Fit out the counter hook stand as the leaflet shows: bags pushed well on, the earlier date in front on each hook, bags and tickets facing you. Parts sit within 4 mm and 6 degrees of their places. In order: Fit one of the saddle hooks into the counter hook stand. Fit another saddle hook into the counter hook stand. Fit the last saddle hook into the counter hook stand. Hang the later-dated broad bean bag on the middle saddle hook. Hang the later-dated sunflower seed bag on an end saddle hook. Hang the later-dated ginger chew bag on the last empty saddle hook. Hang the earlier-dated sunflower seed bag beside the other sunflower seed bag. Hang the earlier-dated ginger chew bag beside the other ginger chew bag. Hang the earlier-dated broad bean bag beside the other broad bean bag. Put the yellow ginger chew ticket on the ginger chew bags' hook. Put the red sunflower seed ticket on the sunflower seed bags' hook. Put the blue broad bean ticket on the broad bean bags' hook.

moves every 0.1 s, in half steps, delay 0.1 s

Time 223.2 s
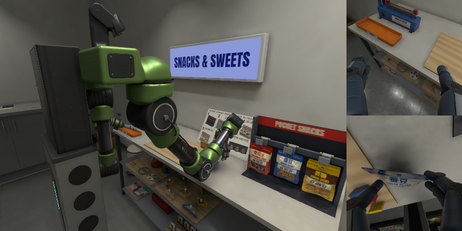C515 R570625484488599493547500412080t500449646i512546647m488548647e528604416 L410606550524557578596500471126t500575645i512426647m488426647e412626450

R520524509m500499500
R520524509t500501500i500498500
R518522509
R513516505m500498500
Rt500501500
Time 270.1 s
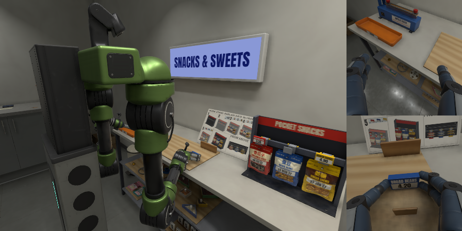C515 R536639508569534564568500427053t500464646i512535647m488535647e486626377 L410607550524558578596500471126t500575645i512426647m488426647e412626451

Rt500512498i500494499m500495499
Rt500513497i500492498m500492498
R500486498t500511498
R500464498t500511498i500491498m500491498
R500436498
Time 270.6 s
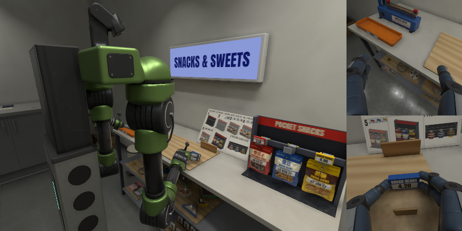C515 R536638508569534564568500427051t500466645i512534646m488534646e486626377 L410607550524558578596500471126t500575645i512426647m488426647e412626451

R500416498m500491499
R506404491
R516404477
R535410457
R555420435
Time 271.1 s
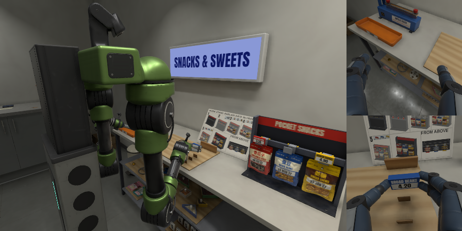C515 R538621506569534564568500427051t500466645i512534646m488534647e487626378 L410607550524558578596500471126t500575645i512426647m488426647e412626451

R570428416502500499500
R578434406
R581436404
R583436403
R583436403500500498500
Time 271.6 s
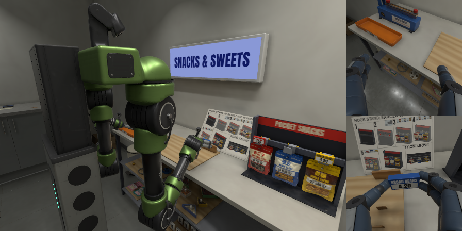C515 R553607490569533565569500427051t500466645i512534646m488534647e486626375 L410606550524557578596500471126t500575645i512426647m488426647e412626451

R583436403
R583436403
R583436403
R585438403500502498500
R587440404
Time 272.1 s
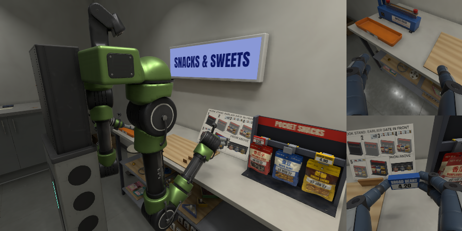C515 R570594470568533565569500428051t500466645i512534646m488534647e488626376 L410607550524557578596500471126t500575645i512426647m488426647e412626451

R589444404
R591448405
R595452404
R597454404
R599458407
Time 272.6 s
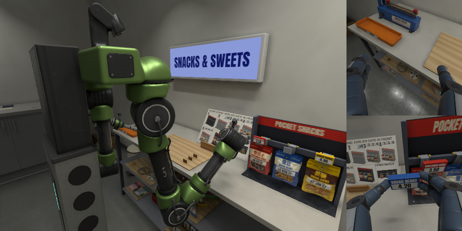C515 R589583451569532565569500427051t500466645i512534646m488534647e501624380 L410606550524557578596500471126t500575645i512426647m488426647e412626451

R601462407
R603464408
R605466408
R603470416
R599478429
